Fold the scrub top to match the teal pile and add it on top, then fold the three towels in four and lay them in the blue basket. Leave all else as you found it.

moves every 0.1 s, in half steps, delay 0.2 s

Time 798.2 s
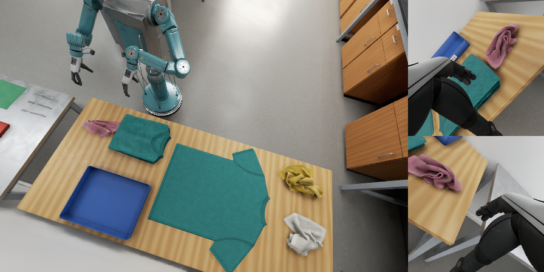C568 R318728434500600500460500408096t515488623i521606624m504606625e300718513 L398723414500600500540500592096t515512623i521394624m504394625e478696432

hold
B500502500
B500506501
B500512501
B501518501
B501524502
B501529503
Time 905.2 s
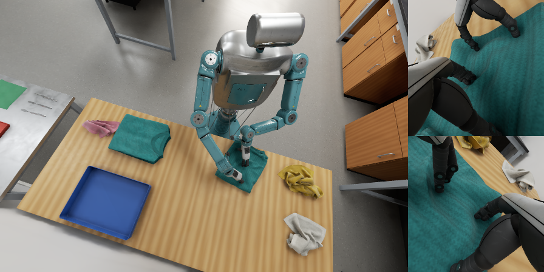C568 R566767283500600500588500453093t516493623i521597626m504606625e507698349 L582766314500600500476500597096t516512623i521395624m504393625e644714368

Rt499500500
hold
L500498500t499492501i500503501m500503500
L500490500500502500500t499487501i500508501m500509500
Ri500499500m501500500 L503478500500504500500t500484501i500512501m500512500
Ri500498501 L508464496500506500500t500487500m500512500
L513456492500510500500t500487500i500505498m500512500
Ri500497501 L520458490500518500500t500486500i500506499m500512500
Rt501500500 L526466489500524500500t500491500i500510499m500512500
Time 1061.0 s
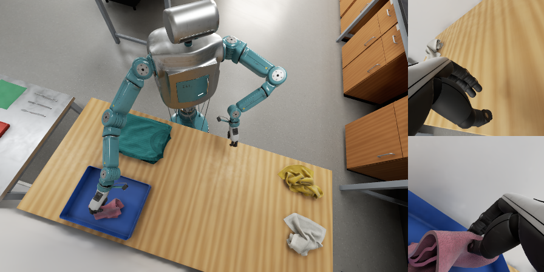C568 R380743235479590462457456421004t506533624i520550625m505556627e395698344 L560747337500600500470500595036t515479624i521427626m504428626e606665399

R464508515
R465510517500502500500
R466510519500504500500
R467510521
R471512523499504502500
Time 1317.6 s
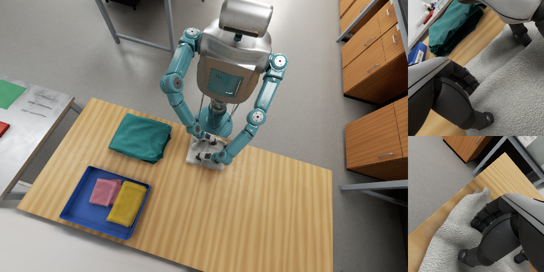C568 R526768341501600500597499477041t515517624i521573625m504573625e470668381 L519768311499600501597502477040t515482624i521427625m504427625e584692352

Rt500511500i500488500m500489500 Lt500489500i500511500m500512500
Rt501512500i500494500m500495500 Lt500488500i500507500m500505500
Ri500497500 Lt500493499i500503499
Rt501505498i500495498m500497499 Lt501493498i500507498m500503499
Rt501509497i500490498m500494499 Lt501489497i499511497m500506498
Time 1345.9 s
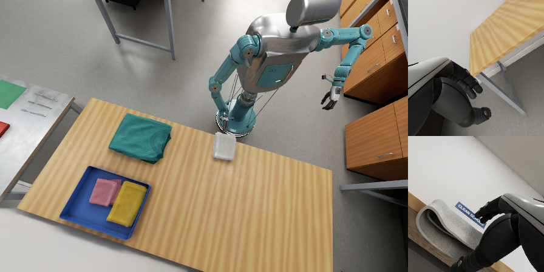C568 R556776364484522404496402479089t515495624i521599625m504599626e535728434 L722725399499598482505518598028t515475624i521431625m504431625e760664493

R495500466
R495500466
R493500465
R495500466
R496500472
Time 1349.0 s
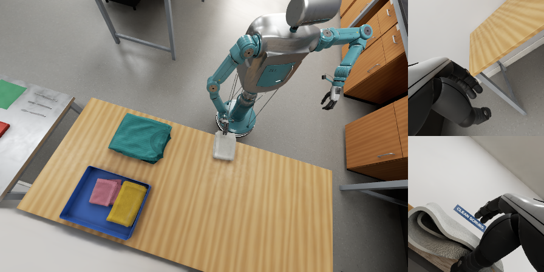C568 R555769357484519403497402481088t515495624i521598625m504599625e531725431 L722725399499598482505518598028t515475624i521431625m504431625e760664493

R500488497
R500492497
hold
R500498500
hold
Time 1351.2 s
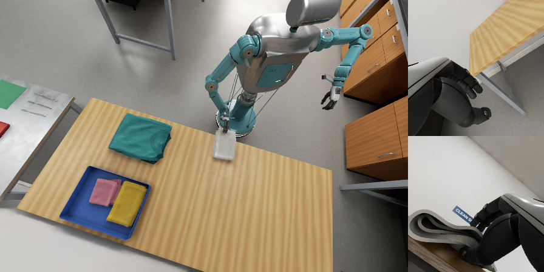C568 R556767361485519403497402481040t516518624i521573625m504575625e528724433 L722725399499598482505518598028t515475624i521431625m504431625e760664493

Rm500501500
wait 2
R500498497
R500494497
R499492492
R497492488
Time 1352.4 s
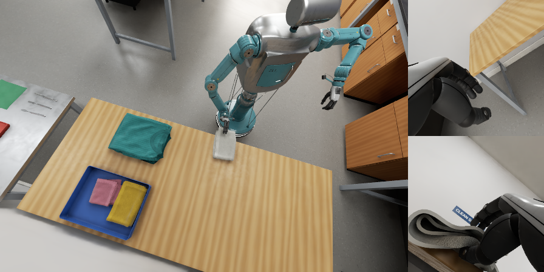C568 R555766358484519403497402481040t515519624i521575625m504575625e528723432 L722725399499598482505518598028t515475624i521431625m504431625e760664493

R500502490
R501502496
hold
R500500500
hold
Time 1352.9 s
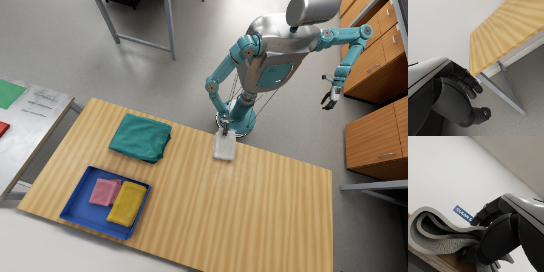C568 R555766355485519403497402481040t515519624i521575625m504575625e529724430 L722725399499598482505518598028t515475624i521431625m504431625e760664493

Rt500503500i500497500m500497500
R500502500t500509500i500492500m500492500
R500504500t500512500i500488500m500488500
R500506500t500512500i500488500m500488500
R500506500t500511500i500489500m500489500
R500504500t500502499i500498499m500499499
R500504500t500507498i500495498m500498499
R500506500t500511496i499492497m500496498
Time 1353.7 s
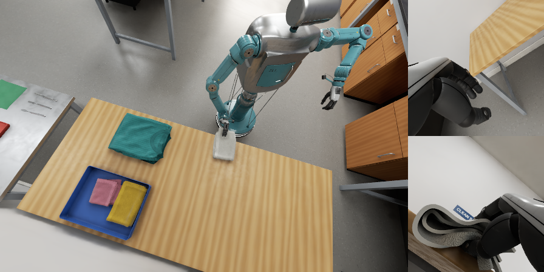C568 R555767355485519403497402481014t516532625i521561626m504561625e530724430 L722725399499598482505518598028t515475624i521431625m504431625e760664493

R500506500
R500504500
R500504500
R500506500
R500506500
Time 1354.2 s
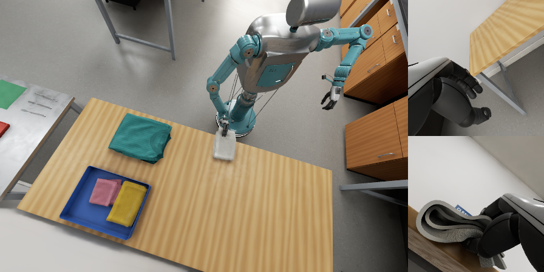C568 R555769355485519403497402481008t515535624i520558625m504559625e531725430 L722725399499598482505518598028t515475624i521431625m504431625e760664493

hold
hold
hold
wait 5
R500490497504500498500
R500480497510500497500
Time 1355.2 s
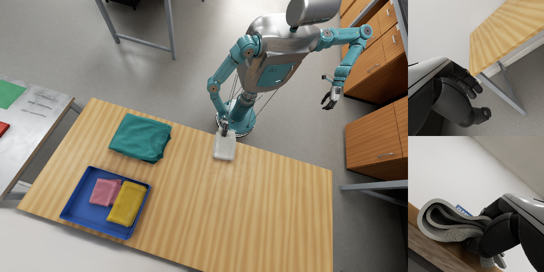C568 R555770355485519403497402481008t515535624i520558625m504559625e532726430 L722725399499598482505518598028t515475624i521431625m504431625e760664493

R499468494517500498500
R499460494520500497500e445454494
R499456494521500498500t501508498i500495499
R499458492522500497500t500507499m500498500
R500460490522500497500t500506499i500496499
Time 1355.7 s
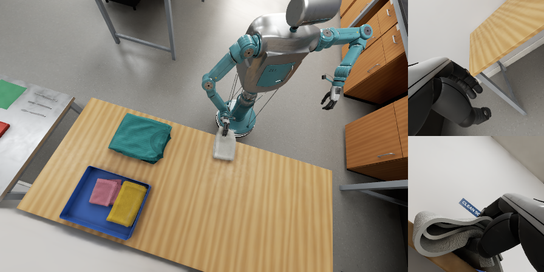C568 R555762354485532407495405468008t515535624i520558625m504558624e522719430 L722725399499598482505518598028t515475624i521431625m504431625e760663493

R500462490522498497500t500504499i500498499m500499500
R498464489521498495500t500505499i500497500
R498466486521500495500i500496499m500498499
R499466484522500497500i500496499
R499466484522500497500
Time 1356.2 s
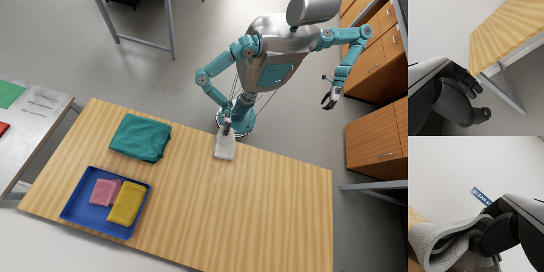C568 R554753352487552416492415449009t515534625i521558626m504558625e511706429 L722725399499598482505518598028t515475624i521431625m504431625e760663493

R496468485522500497500m500498500
R496468485522500497500
R498466483522500497500
R498466483522500497500
R498464483522500497500
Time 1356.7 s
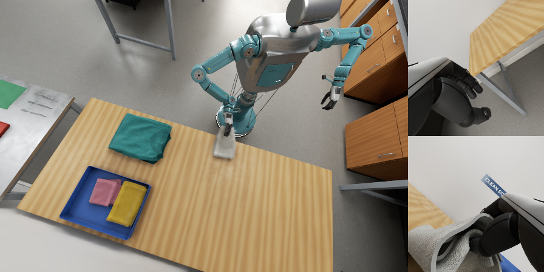C568 R554745348488569429489428432009t515533625i521557625m504558625e505695426 L722725399499598482505518598028t515475624i521431625m504431625e760663493

R498464483522500497500
R496462482522500497500
R496462482522500497500
R497462480524500495500
R497462480524502495500
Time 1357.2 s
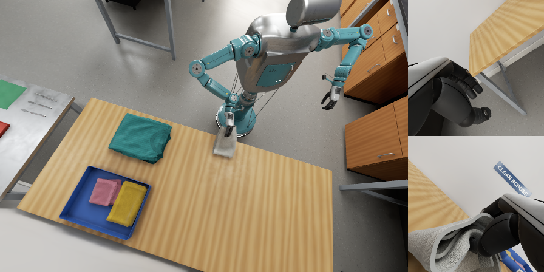C568 R553736344491583445487444418009t515533625i521557625m504557625e501684423 L722725399499598482505518598028t515475624i521431625m504431625e760663493

R497460480522502497500
R496460482522500497500
R494460481522500497500
R496460482521502495500
R496458485518502496500
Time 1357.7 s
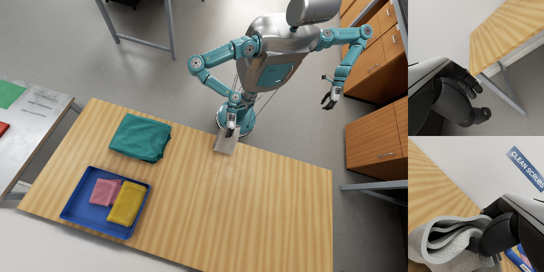C568 R552726339493593464485463408009t515533625i521557625m504557625e500676421 L722725399499598482505518598028t515475624i521431625m504431625e760663493

R498456486514500498500
R497456488510500497500
R497456488510500497500
R496454489508500499500
R496454489508500499500
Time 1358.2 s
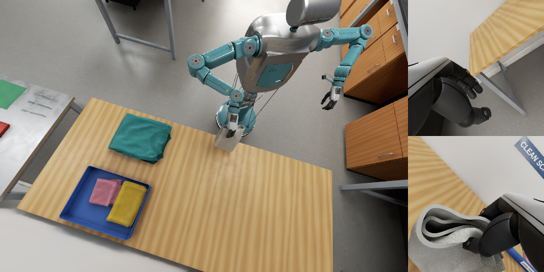C568 R551714336496597477483477404009t515533625i521557625m504557625e500673418 L722725399499598482505518598028t515475624i521431625m504431625e760663493

R496456489508500499500t500508498i500496499
R496456489508500499500m500498499
R498464493506500499500t501509497i500495499
R498474496504500498500t501510497m500497499
R498488499503500500500
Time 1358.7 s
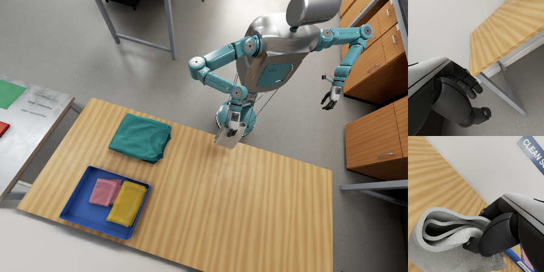C568 R550702333498599485483485403008t515533625i521557625m504557625e502673414 L722725399499598482505518598028t515475624i521431625m504431625e760663493

hold
R500500500
Rt500509498
hold
hold
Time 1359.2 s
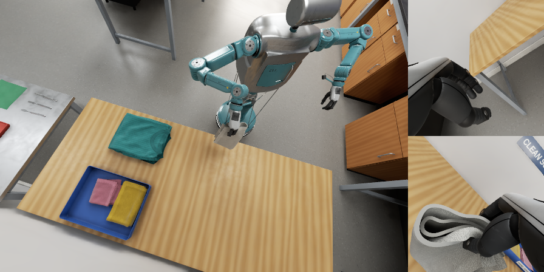C568 R550700333498599486483486402008t515533625i521556625m504557625e503673412 L722725399499598482505518598028t515475624i521431625m504431625e760663493

Rt500508498i500496499
Ri500497499
Rt500507498m501499500
Rt500506498
hold
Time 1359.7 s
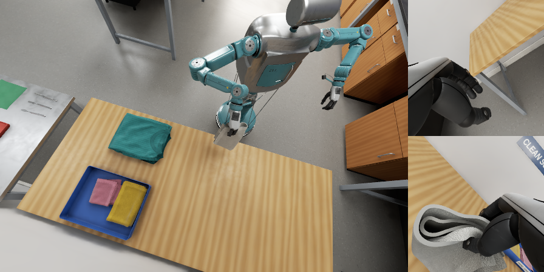C568 R550700333498599486483486402008t515533625i521556626m504557625e503673412 L722725399499598482505518598028t515475624i521431625m504431625e760663493

Ri500498500
Ri500497499
Rt500508498
Rt500507498
Rm500498499
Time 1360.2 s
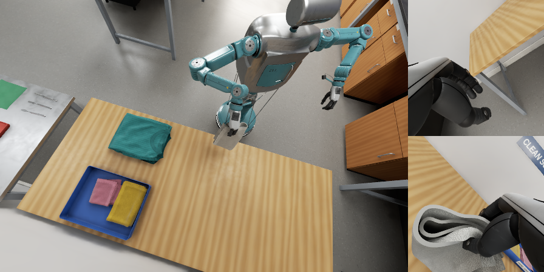C568 R550700333498599486483486402009t515533625i522557626m505557625e503673412 L722725399499598482505518598028t515475624i521431625m504431625e760663493

hold
Rt500508498i499496499
hold
Rt500509498
hold
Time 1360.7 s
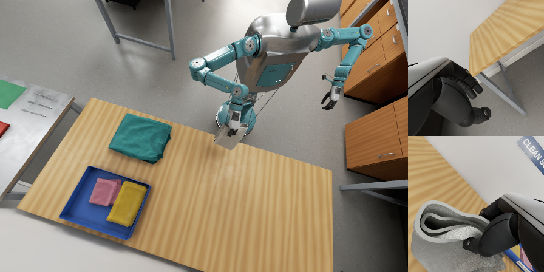C568 R550700333498599486483486402008t515533625i521557626m504557625e503673412 L722725399499598482505518598028t515475624i521431625m504431625e760663493

Rt500508498
Rt500507498
Ri500497499
Rt500506499
hold
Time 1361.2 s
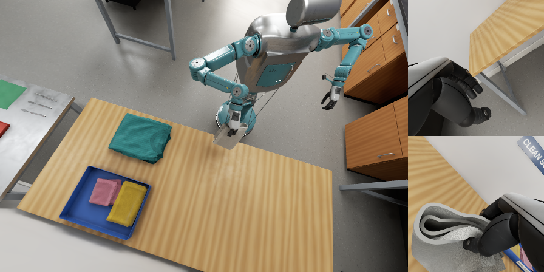C568 R550700333498599486483486402008t515533625i521557626m504557625e503673412 L722725399499598482505518598028t515475624i521431625m504431625e760663493

Rt500505499
Ri500497499m500498500
hold
hold
hold
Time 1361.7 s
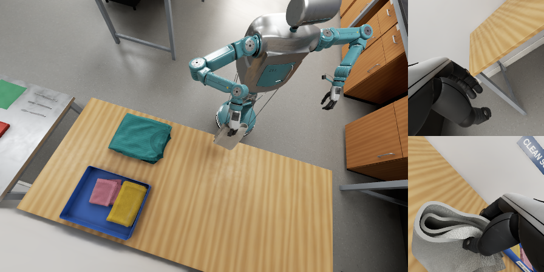C568 R550700333498599486483486402009t515533625i521557626m504557626e503673412 L722725399499598482505518598028t515475624i521431625m504431625e760663493

hold
Rt500505499
hold
hold
hold
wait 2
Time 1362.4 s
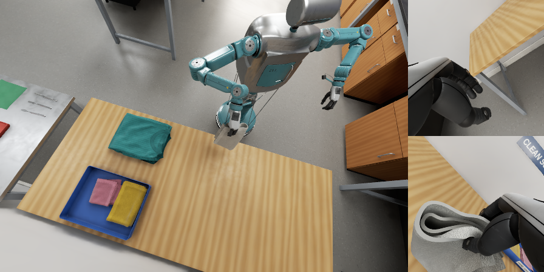C568 R550700333498599486483486402009t515533626i521557626m504557626e503673412 L722725399499598482505518598028t515475624i521431625m504431625e760663493

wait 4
B500497501
B499491504
B497485507
B496478509
B495472512
B495466516
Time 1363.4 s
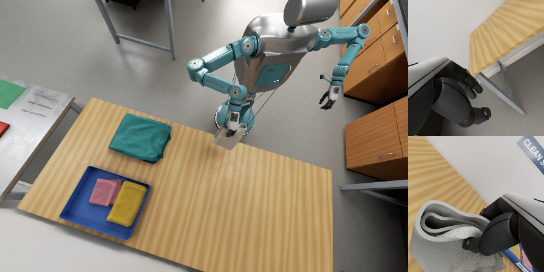C568 R548700332498599486484486402009t515533626i521557626m504557626e500673411 L719725400499598482504518598028t515475624i521431625m504431625e756663494

B494460518
B493454520
Ri500498499 B492449522
B492445525
B491442526
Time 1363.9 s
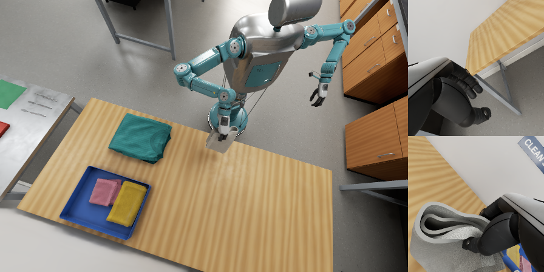C568 R535700325499599486491486401009t516533626i521557626m504557626e484673402 L701725405500598482497518598028t515475624i521431625m504431625e734663501

B491438528
B491435529
B490433530
B490432530
B490431531
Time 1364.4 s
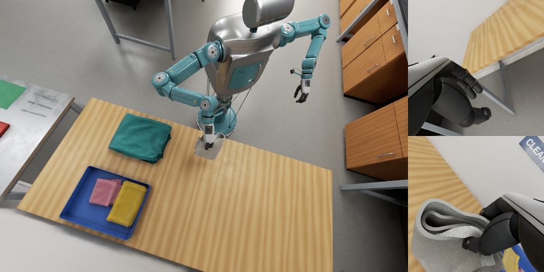C568 R517700313500599486502486401009t516533626i522558626m504557626e458673384 L673725411502598482486518597028t515475624i521431625m504431625e696663509

B490431531
B490432531
B490433530
B490434529
B491437528
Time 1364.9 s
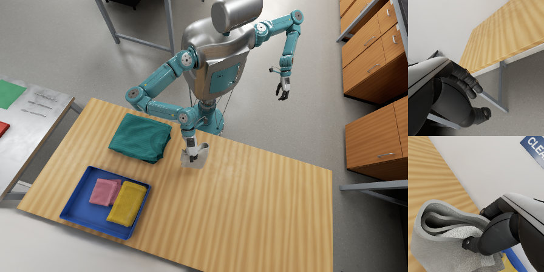C568 R498700297502599486514486402009t516533626i522558626m504557626e431673361 L641725413504598483475518595028t515475624i521431625m504431625e653663514

B491440527
B492444525
B492448524
B493453522
B493458519
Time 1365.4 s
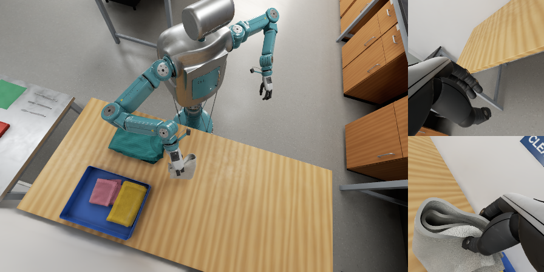C568 R483700282504599487524486404009t516533626i522558626m504557626e409673337 L613725412506598483465518592028t515475624i521431625m504431625e613663513

B494463516
B495469513
B496476511
B497482508
B498489505
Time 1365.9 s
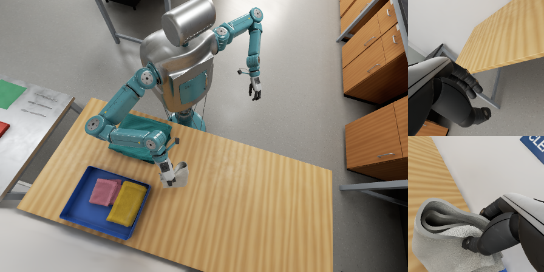C568 R474700271505599487530486406009t517533626i522558626m504557626e397673320 L596725410507598484459518589028t515475624i521431625m504431625e587663510

hold
hold
hold
hold
hold
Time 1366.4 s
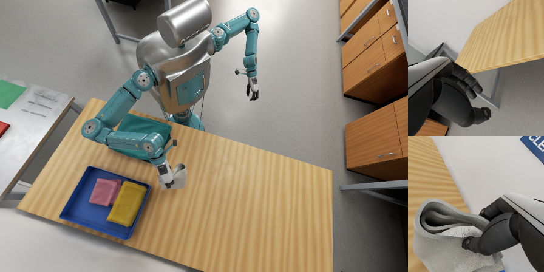C568 R473700269505599487531486406009t517533626i522558626m504557626e394673317 L593725410507598484458518589028t515475624i521431625m504431625e581663510

hold
hold
hold
hold
R495500486500502500500
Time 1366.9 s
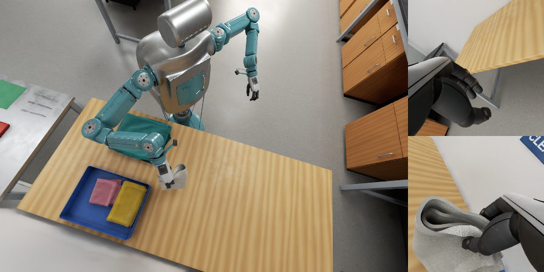C568 R473700269505599487531486406009t517533626i522558626m504557626e394673317 L593725409507598484458518589028t515475624i521431625m504431625e581663510

R491498471500506500500
R485498456498508499500
R479498445497510500500
R472498440497512500500
R471498441498514499500
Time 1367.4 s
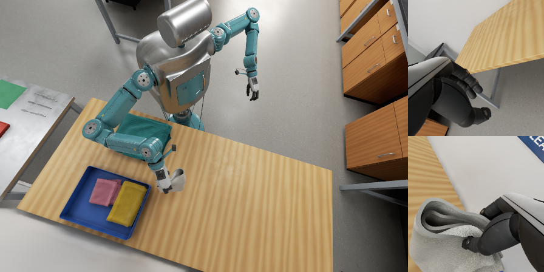C568 R471700262504599486527486405009t517533626i522558626m504557626e395674316 L593725409507598484458518589028t515475624i521431625m504431625e581663510

R470498443497514500500
R467498443497514500500
R465498444497514500500
R463498445497514500500
R461500449497514500500
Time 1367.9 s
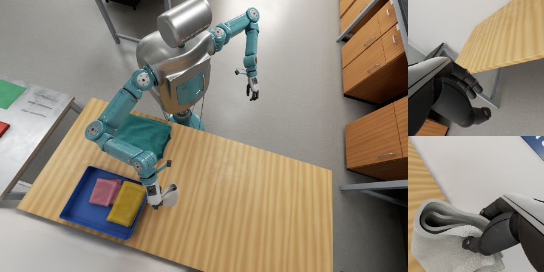C568 R462699246502599485515484402009t516533626i522558626m504557626e397675315 L593725409507598484458518589028t515475624i521431625m504431625e581663510

R460500450496514499500
R456500452496514499500
R453500455497512500500
R448500459499512502500
R446500462499512502500
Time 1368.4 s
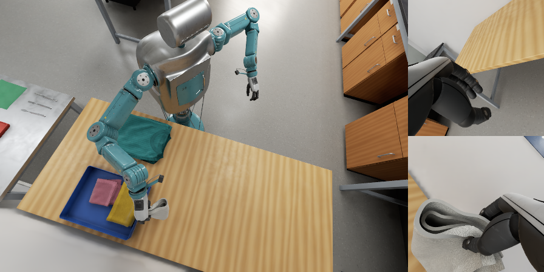C568 R451699232500598482502482402009t516533625i522558626m504557626e399675314 L593725409507598484458518589028t515475624i521431625m504431625e581663510

R445500467498510499500
R443500470498510499500
R440500473497510500500
R439500475497510500500t500504499
R439502478499510502500
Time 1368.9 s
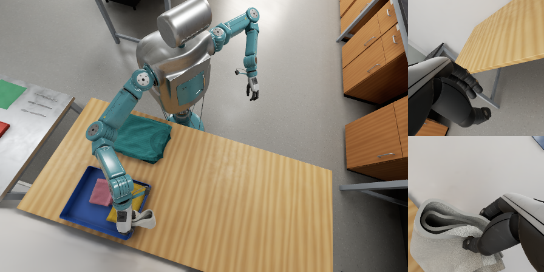C568 R436699223499598482492482402009t515533625i522558626m504557626e398674314 L593725409507598484458518589028t515475624i521431625m504431625e581663510

R437502481499510502500
R436500482497510500500
R435502487497508500500
R436502490498508499500
R436502490500510500500
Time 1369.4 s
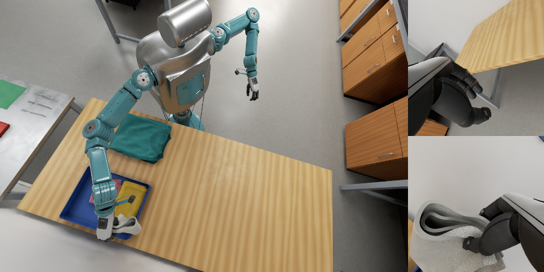C568 R419700217496598481483480403009t515533625i522558626m504557626e395673315 L593725409507598484458518589028t515475624i521431625m504431625e581663510

R436502492499510502500
R438502494497508500500
R448502496499506502500
R463500500500504500500
R482500501
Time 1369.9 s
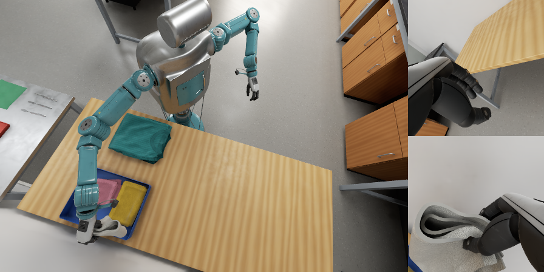C568 R401701215495598480476479405009t515533625i522558626m504557626e392670318 L593725409507598484458518589028t515475624i521431625m504431625e581663510

R494500501
hold
hold
hold
hold
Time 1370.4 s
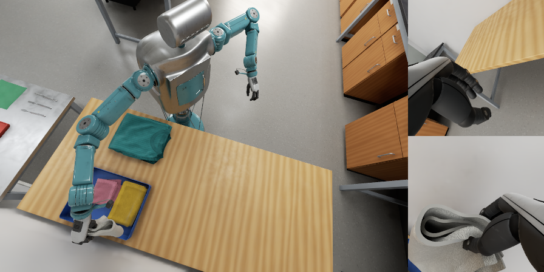C568 R398701215495598480475479405009t515533625i522558626m504557626e390670318 L593725409507598484458518589028t515475624i521431625m504431625e581663510

hold
hold
hold
hold
hold
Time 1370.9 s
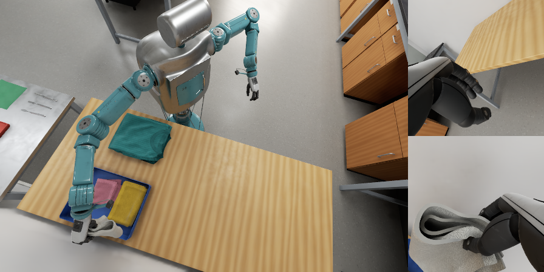C568 R398701215495598480475479405009t515533625i522558626m504557626e390670318 L593725409507598484458518589028t515475624i521431625m504431625e581663510

hold
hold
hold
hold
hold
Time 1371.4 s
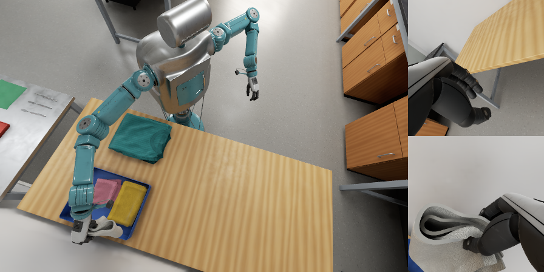C568 R398701215495598480475479405009t515533625i522558626m504557626e391670318 L593725409507598484458518589028t515475624i521431625m504431625e581663510

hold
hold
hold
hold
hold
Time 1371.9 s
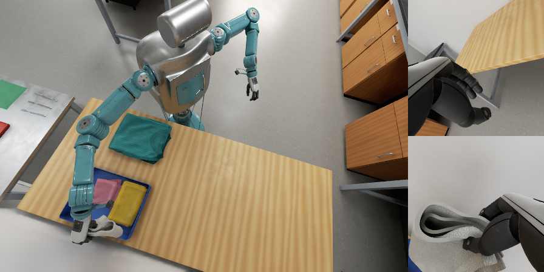C568 R398701215495598480475479405009t515533625i522558626m504557626e391670318 L593725409507598484458518589028t515475624i521431625m504431625e581663510

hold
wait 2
R500506500
R500512500
R500520500499502502500
R498524499e496496502
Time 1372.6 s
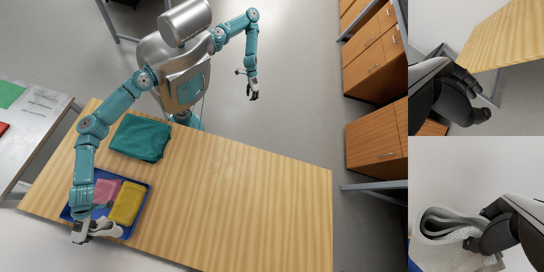C568 R398701215495598480475479405009t515533625i522558626m504557626e390670318 L593725409507598484458518589028t515475624i521431625m504431625e581663510

R497526498
R495526496498502499500
R498528496
R496528495497502500500
R496524489
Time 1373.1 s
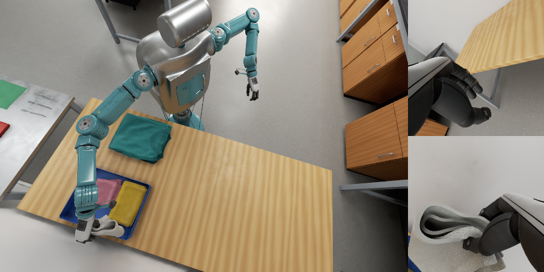C568 R397708215494598479474478406009t515533625i522558626m504557626e390670319 L593725409507598484458518589028t515475624i521431625m504431625e581663510

R496520485496500502500
R496520485493500502500
R494522488493500502500
R496522499490500503500
R500520510488500503500
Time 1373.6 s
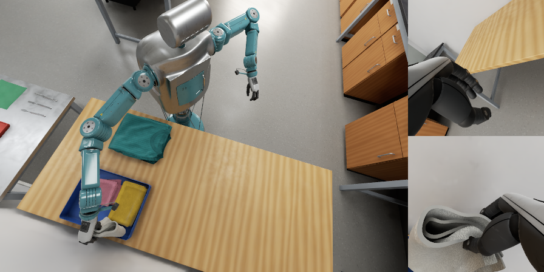C568 R396714211493597476473475407009t515533625i522558626m504557626e392673318 L593725409507598484458518589028t515475624i521431625m504431625e581663510

R502514521488500503500
R505510526489500502500
R506506529492500501500
R507504530493500502500
R506502529493500502500
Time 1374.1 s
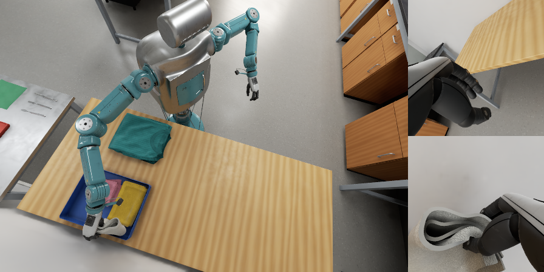C568 R396719214490594466474465410009t515533625i522558626m504557626e386671322 L593725409507598484458518589028t515475624i521431625m504431625e581663510

R506504529494500501500
R506502529494500501500
R506502529494500501500
R506504529494500501500
R507506528494500501500
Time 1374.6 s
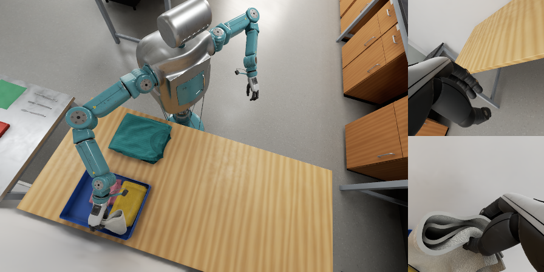C568 R398720222488591460475459412009t515533625i522558626m504557626e381662326 L593725409507598484458518589028t515475624i521431625m504431625e581663510

R505508526
R504510528497500500500
R504510528497500500500
R504510525497500500500
R505512524497500500500
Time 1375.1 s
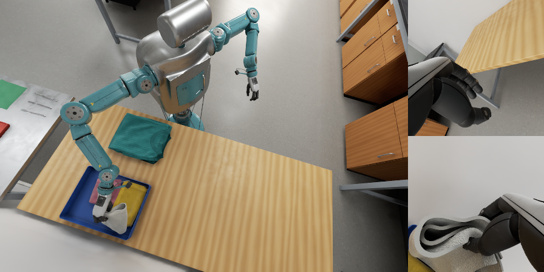C568 R399722229488589456475455414009t515533625i522558626m504557626e380655328 L593725409507598484458518589028t515475624i521431625m504431625e581663510

R505514524496500502500
R503510520
R502508514
hold
R500502503
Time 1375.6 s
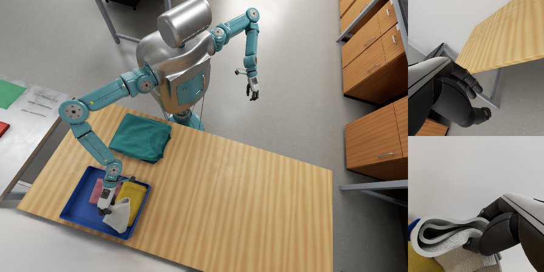C568 R400725236487588454476452416009t515533625i522558626m504557626e379653329 L593725409507598484458518589028t515475624i521431625m504431625e581663510

hold
hold
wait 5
R501504506
R502506511
R502510517
